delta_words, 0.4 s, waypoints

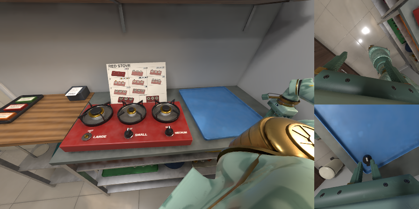R 627 447 399, -1 100 0, 24 0 97, 23. L -457 235 -96, 0 100 0, 76 0 65, 110. Base. Head -41 40. Camera 519, 0 64 77, 100 0 0

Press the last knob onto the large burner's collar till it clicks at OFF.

R right 11 down 2 near 4 tipaway 1 L right 0 B500500500
